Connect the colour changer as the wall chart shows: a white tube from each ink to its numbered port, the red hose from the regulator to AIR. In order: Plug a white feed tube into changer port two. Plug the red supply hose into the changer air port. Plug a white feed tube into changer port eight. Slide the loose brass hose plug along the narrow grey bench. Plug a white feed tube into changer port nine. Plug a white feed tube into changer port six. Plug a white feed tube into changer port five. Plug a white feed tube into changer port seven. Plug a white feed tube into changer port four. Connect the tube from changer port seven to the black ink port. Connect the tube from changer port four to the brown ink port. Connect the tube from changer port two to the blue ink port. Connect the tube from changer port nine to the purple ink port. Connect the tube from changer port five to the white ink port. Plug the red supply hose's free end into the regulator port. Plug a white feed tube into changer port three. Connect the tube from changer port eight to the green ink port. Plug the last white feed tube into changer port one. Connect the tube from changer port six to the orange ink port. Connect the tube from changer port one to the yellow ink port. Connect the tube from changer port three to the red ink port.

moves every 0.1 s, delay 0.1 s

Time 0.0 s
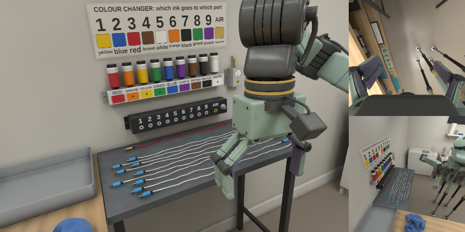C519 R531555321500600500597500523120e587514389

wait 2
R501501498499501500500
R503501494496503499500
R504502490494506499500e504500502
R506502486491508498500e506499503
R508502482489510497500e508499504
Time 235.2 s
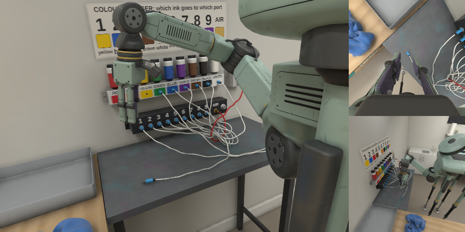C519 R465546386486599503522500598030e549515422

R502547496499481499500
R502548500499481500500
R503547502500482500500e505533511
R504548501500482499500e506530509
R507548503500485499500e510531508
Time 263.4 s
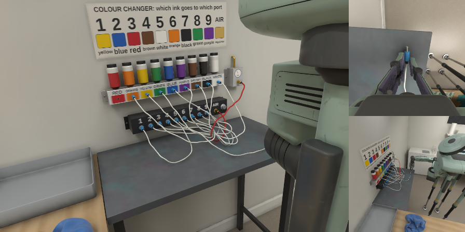C519 R604592439511599506546500411012e645538360

R496450504500491500500e494475503
R496445504500489499500e493475505
R495443504500488500500e492476506
R494443504500487500500e491476507
R491444504500487500500e489476509
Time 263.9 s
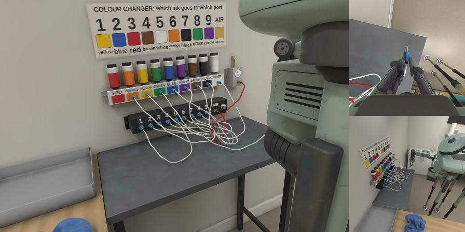C519 R602567441510599508561500421012e643527361

R486447503500488499500e488477511
R473453501500488499500e486477515
R461464498500488500500e485482520
R451478496500488500500e486491526
R446487494500487500500e486499532
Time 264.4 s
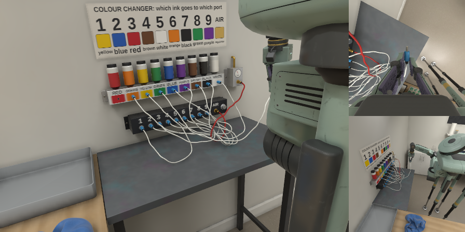C519 R586542441509599511578500438012e635515371

R444493493500487500500
R442493493500487500500e481498535
R443493493500488500500e477495534
R443494493500488501500e474492532
R444494493500488501500e472488527
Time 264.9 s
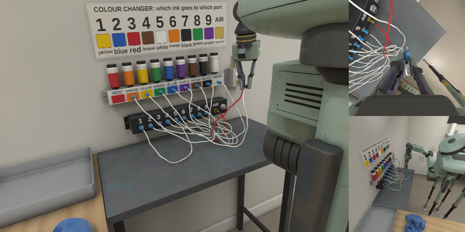C519 R559539438507599513589499455012e627514385

R442493493500488501500e468486527
R444494493500488500500e465492530
R443495493500488501500
R443496493500487501500
R443497493500487501500
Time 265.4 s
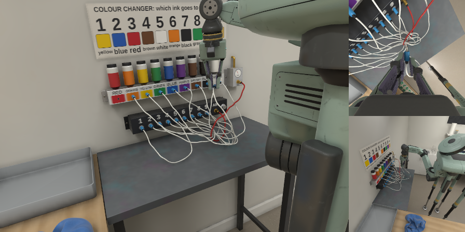C519 R529536435504599514597500476012e609508400

R443498493501488501500
R443498493501488500500e456490517
R442499493500487500500e453493517
R443500493500488501500e450505522
R443501493501488501500e449509520
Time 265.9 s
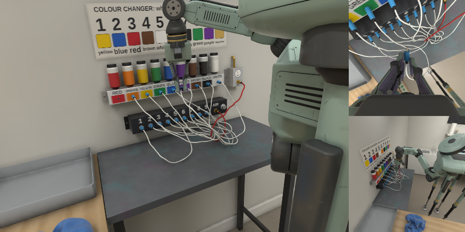C519 R496534431501599514600499500012e580504414

R443501493501487501500e449505513
R443500493501487501500e449500506
R443499493501488501500e449499502
R443500493501488501500e449500499
R444501495501488501500e449502497
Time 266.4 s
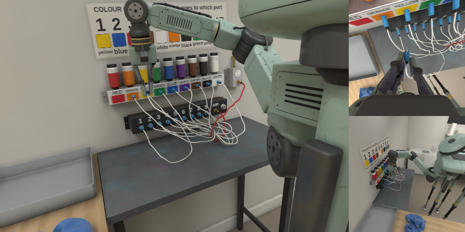C519 R466535427497599514597499522012e553505418

R447506500501488501500e453506497
R454512508501489501500e461510497
R468517515500491501500e475512500
R483518520500494501500
R493512519501497501500
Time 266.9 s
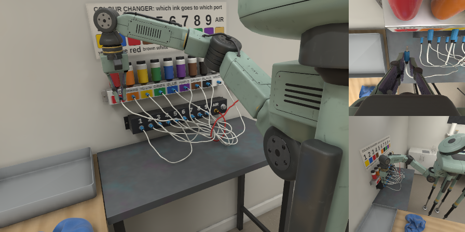C519 R446540431494599514592500539012e534510417

R496506514
R498501507
hold
hold
hold
hold
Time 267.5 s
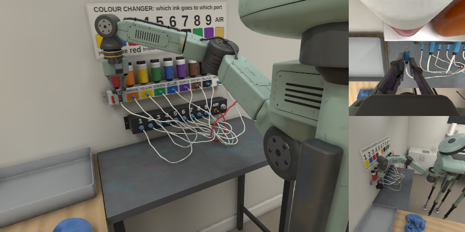C519 R445542435494599514592500540012e533511417

hold
R499501503
R497501505
R496501506
R497500506
R498500506
R498500506
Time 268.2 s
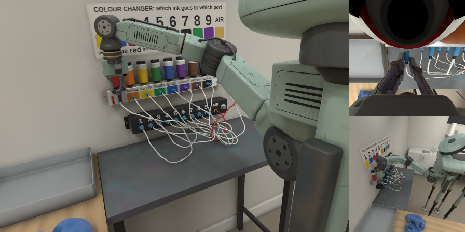C519 R444542437494599514592500540012e532512417

hold
hold
hold
R498500505502500501500
R497500508503500502500
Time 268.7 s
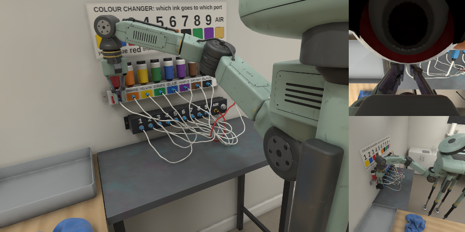C519 R443542438494599515592500540012e531512417

R497500508
R496500509
hold
hold
R498500505
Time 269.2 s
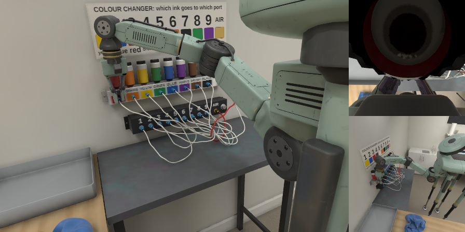C519 R442542440493599515592500540012e530513417

hold
hold
R500500501
R501500498
hold
R501500498
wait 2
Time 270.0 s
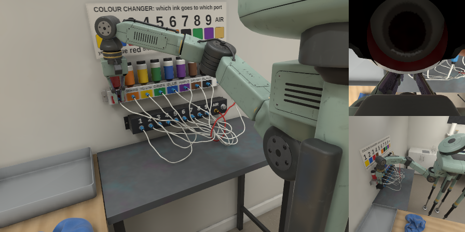C519 R442542440492598517592501540012e532513417

R501499498500500499513
hold
hold
hold
R500501500
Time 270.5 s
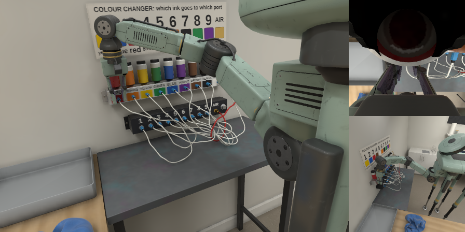C519 R443542439493598517592500540025e531512417

hold
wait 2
R501494497500500500505
R503488492500500500540e503491496
R508479482500500500540e507486494
R513474472500500500540e511483494
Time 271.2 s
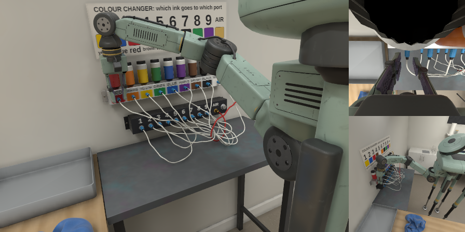C519 R444538436493598517592500540037e533509416

R517475462500500500540e516484495
R519480456500500500540e518485496
R519486458499500500540e516488497
R516490465499500499540e509497500
R511494477499500499540e502504503
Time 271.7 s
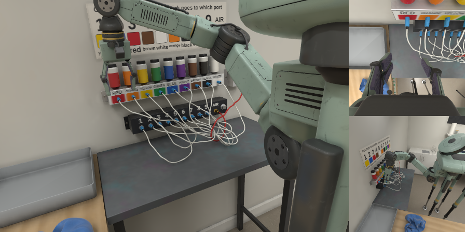C519 R452529417492598517592500540076e540503414

R506497485499500500539e499506504
R503499493e498503502
Re498502501
R500500500
hold
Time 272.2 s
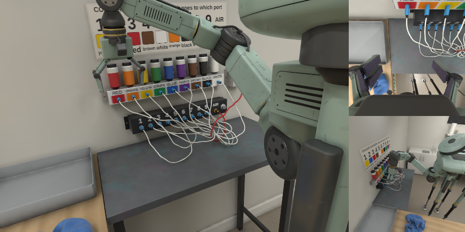C519 R455527412492598517592500540120e541505415

hold
hold
hold
R499500500
hold
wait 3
